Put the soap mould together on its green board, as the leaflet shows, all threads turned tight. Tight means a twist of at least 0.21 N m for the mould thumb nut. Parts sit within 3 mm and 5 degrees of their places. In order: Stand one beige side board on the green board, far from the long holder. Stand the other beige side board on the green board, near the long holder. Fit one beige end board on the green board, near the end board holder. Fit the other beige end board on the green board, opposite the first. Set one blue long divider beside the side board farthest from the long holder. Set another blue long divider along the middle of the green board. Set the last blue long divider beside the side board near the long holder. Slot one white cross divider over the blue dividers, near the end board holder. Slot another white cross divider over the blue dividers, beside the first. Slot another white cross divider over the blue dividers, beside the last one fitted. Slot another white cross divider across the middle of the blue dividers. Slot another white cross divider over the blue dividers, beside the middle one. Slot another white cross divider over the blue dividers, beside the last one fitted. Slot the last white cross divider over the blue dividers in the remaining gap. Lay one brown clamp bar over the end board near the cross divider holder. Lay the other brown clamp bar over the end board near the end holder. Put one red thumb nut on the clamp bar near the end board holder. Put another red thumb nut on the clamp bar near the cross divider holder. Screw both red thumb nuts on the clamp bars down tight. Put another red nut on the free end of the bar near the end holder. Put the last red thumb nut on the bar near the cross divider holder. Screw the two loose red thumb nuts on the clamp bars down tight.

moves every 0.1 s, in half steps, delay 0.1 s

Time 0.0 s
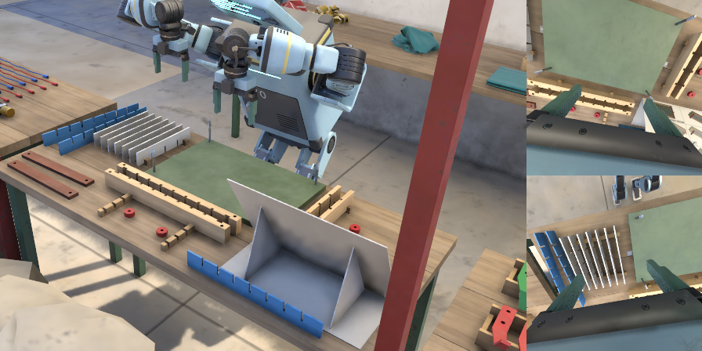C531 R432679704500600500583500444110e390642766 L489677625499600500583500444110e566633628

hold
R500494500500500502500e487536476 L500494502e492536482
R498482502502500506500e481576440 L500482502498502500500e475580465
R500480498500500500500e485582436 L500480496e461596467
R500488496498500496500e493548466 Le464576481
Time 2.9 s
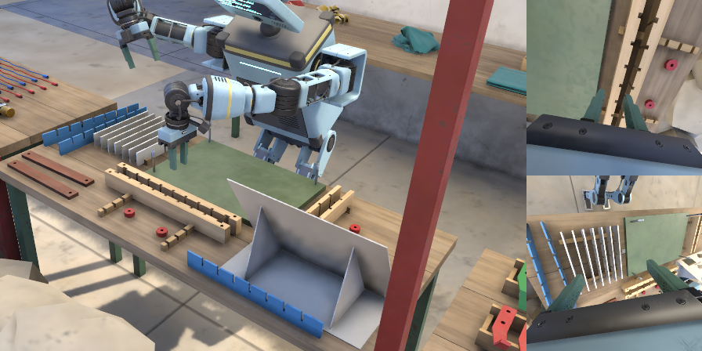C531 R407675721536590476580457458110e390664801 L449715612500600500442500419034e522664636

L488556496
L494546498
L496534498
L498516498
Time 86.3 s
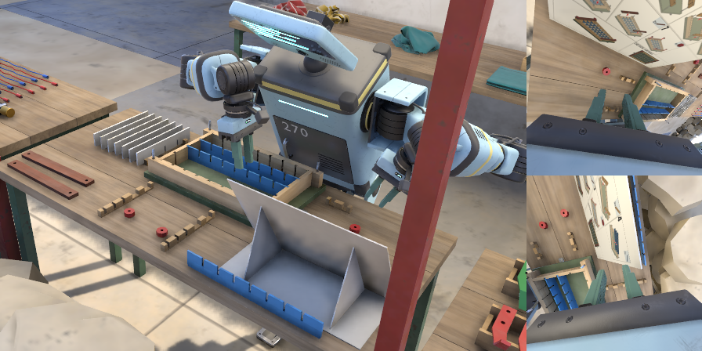C531 R496673551513599491442501419029e464643624 L580691546464590524417457535030e666667564

R421530448492500490500
R439542459494500494500
R457552471
R472556479498500500500
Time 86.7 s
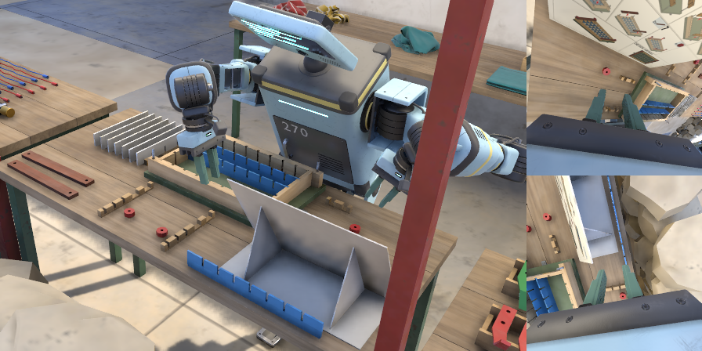C531 R478679540521597486441501419029e468648621 L580691546464590524417458535030e666667564

R482562486498500500500
R490566492
R494568496
R498566498
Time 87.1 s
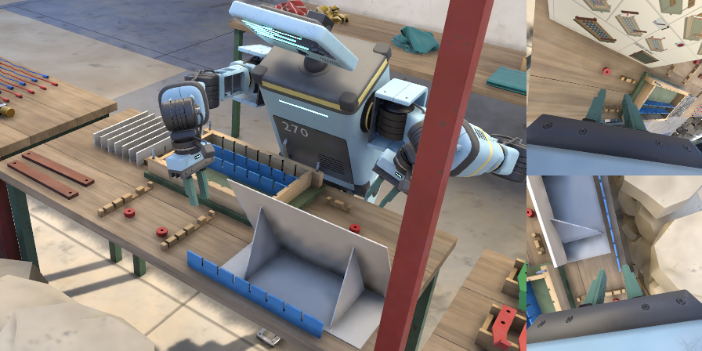C531 R473693536521597485441501419029e466655620 L580691546464590524417457535030e666667564

R500566500
R500566500
R500568500
R500568500
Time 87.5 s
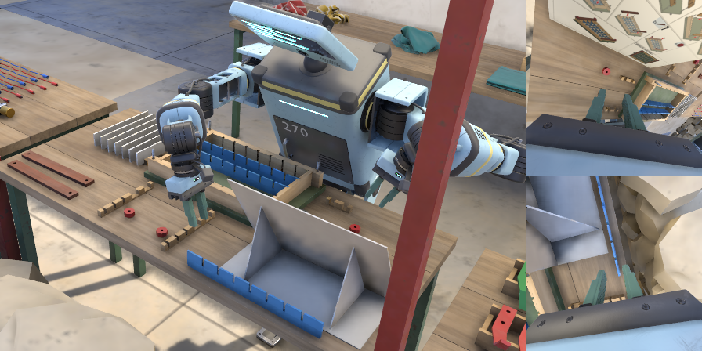C531 R473710536521597485441500419029e462665621 L580691546464590524417457535030e666667564

R500566500
R500562500
R500552500
R500538500
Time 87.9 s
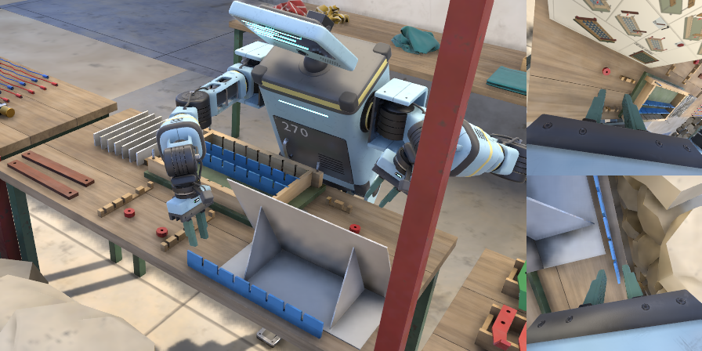C531 R473724536521597485441501419029e461673621 L580691546464590524417457535030e666667564

R500518500
hold
R500500500
hold
hold
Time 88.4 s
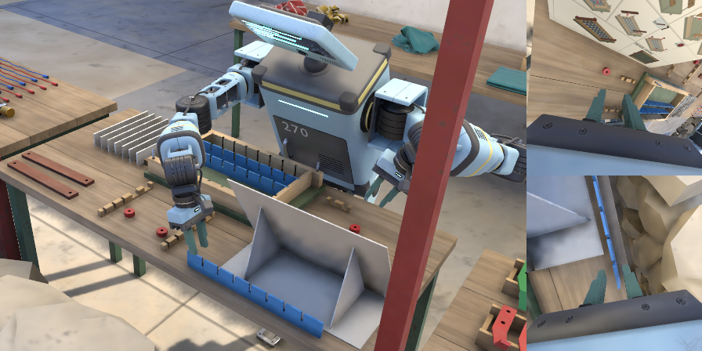C531 R473728536521597485441500419029e461674621 L580691546464590524417457535030e666667564

hold
R502514500
R502528498
R502538498
R500540500
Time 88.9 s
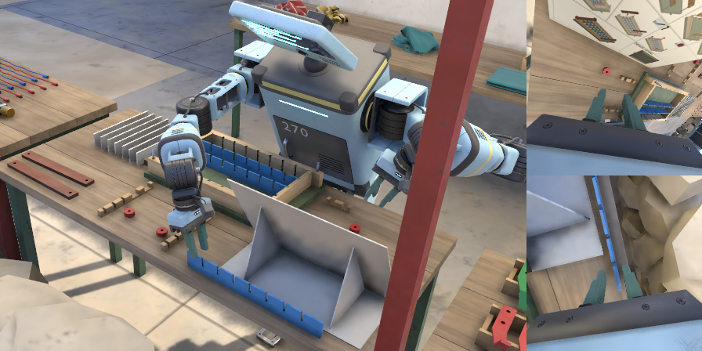C531 R473732536521597485441500419029e462677621 L580691547464590524417457535030e666667564

R500534502
R500524500
R500512500
hold
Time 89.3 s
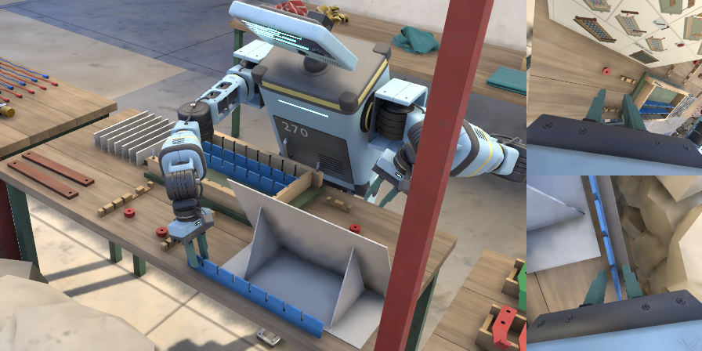C531 R473738536521597485442500419029e463679621 L580691547464590524417457535030e666667564

hold
R498500500500500500471
hold
hold
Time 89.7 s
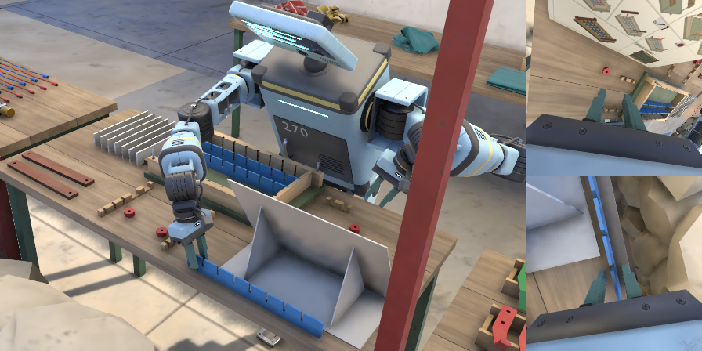C531 R473739536521597485441500419021e463679621 L580691546464590524417457535030e666667564

hold
hold
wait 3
R500478500
R500456500
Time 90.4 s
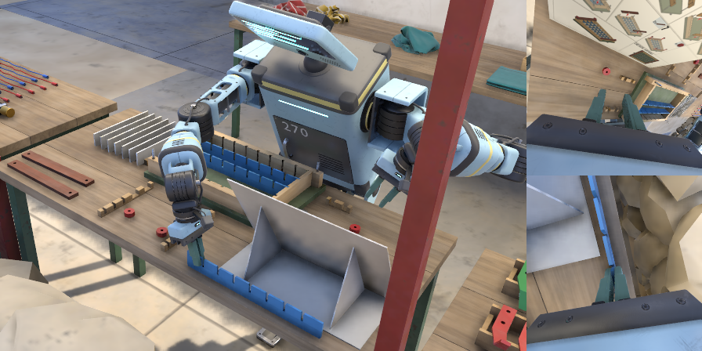C531 R473738536521597485441501419004e462679621 L580691546464590524417457535030e666667564

R500440500
R502436500
R500430498
R500432500
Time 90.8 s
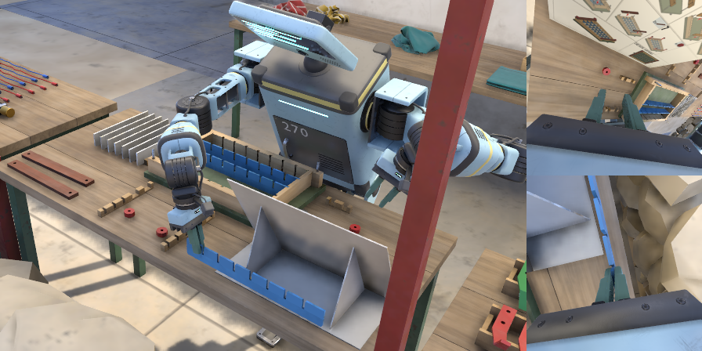C531 R473725536521597485441500419004e461671621 L580691546464590524417457535030e666667564

R496434504
R488436508
R470446521
R453462533
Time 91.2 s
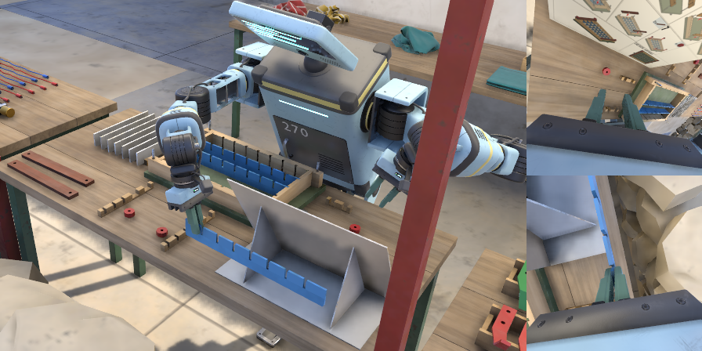C531 R471710537521597485442500419004e458664623 L580691546464590524417457535030e666667564

R431480550
R417494560
R409500564
R409500564
